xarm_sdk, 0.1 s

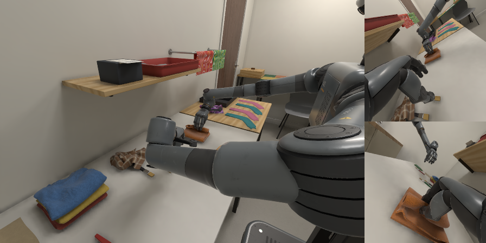R 634 -158 829, -2 46 -89, -2 89 46, 4, tips 15 30 123, 24 50 125, 6 51 126, -13 49 122. L 549 239 940, 10 -24 -97, -36 90 -26, 54, tips 16 -12 123, 27 -82 124, 6 -82 124, -16 -82 121. Base. Camera 263 689 1317, 46 -77 -43, -85 -52 2
right.set_servo_cartesian([633.8, -157.8, 829.2, 152.6, -0.4, -178.2])
right.set_gripper_position(35)
right.move_thumb(15.0, 29.9, 122.8)
right.move_index(23.7, 50.1, 124.8)
right.move_middle(5.6, 50.6, 126.3)
right.move_ring(-12.7, 49.2, 121.6)
left.set_servo_cartesian([549.1, 239.1, 940.1, -165.1, 0.1, -158.4])
left.set_gripper_position(478)
left.move_thumb(16.3, -11.8, 123.3)
left.move_index(26.8, -82.4, 124.4)
left.move_middle(5.6, -82.0, 124.4)
left.move_ring(-15.8, -82.3, 120.8)
base.move(0.0, 0.0, 0.0)

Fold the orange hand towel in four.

right.set_servo_cartesian([633.8, -160.0, 829.0, 152.5, -0.4, -178.2])
right.set_gripper_position(72)
right.move_thumb(17.0, 23.9, 123.8)
right.move_index(25.7, 70.1, 126.8)
right.move_middle(5.6, 70.6, 126.3)
right.move_ring(-15.8, 78.2, 123.6)
left.set_servo_cartesian([549.0, 239.1, 940.1, -165.1, 0.1, -158.4])
left.set_gripper_position(483)
left.move_thumb(16.2, -11.6, 123.3)
left.move_index(26.8, -83.3, 124.4)
left.move_middle(5.6, -82.1, 124.4)
left.move_ring(-16.2, -82.5, 120.6)
base.move(0.2, 0.0, 0.0)
